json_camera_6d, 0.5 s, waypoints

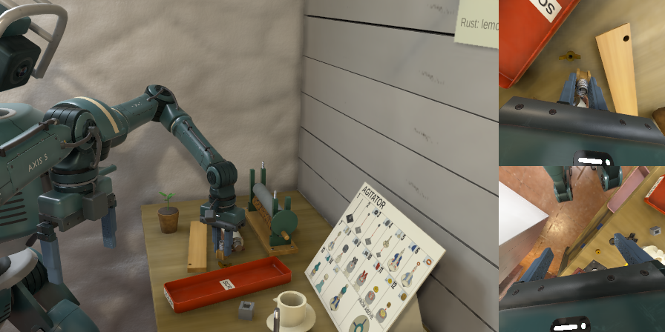R -261 144 784, -1 94 33, 42 -30 85, 110. L -70 218 1302, -1 94 33, -86 -18 47, 22. Base. Camera 675, 1 -94 -33
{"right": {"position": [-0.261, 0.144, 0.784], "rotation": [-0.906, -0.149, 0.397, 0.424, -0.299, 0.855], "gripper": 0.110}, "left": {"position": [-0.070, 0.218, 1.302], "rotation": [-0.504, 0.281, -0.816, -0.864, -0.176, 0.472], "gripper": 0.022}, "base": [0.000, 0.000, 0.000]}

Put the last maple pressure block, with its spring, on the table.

{"right": {"position": [-0.261, 0.144, 0.784], "rotation": [-0.906, -0.149, 0.397, 0.424, -0.299, 0.855], "gripper": 0.110}, "left": {"position": [-0.071, 0.226, 1.304], "rotation": [-0.504, 0.277, -0.818, -0.864, -0.172, 0.474], "gripper": 0.050}, "base": [0.000, 0.000, 0.000]}
